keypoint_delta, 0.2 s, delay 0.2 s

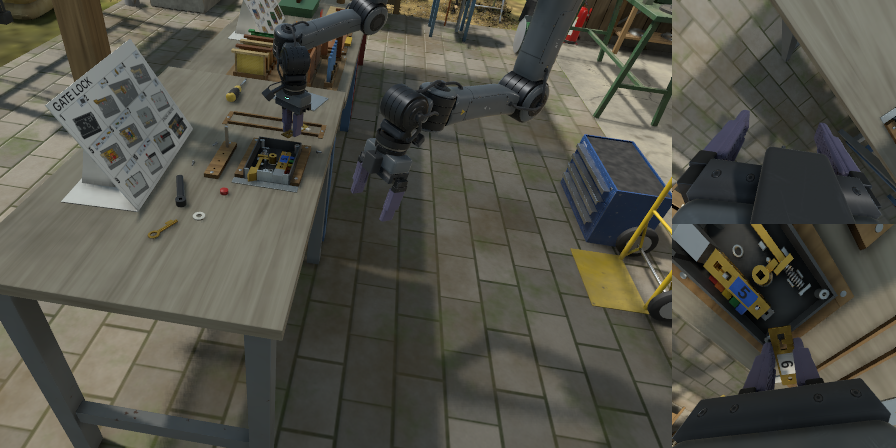R -65 687 1238, 0 100 1, -79 0 61, 28. L 132 582 777, -15 98 -9, -54 0 84, 94. Base. Camera 761, 6 64 76, 100 -10 0

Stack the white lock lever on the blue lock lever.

R487505414483500521518500472 L500500500 B500500500
